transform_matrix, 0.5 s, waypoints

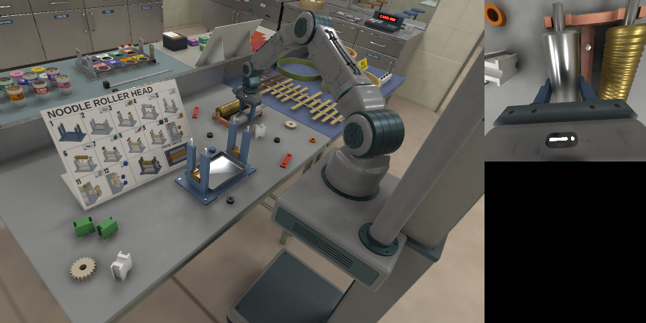R 627 -250 33, -1 1 -100, 100 -1 -1, 50. Base. Camera -50 713 717, 44 -64 -63, -76 -64 12
matrix: 0.013 1.000 -0.006 0.627 1.000 -0.013 0.007 -0.250 0.007 -0.006 -1.000 0.033; gripper: 0.050
base: 0.000 0.000 0.000

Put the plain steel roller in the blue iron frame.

matrix: 0.013 1.000 -0.001 0.627 1.000 -0.013 0.005 -0.251 0.005 -0.001 -1.000 0.123; gripper: 0.039
base: 0.000 0.000 -0.001
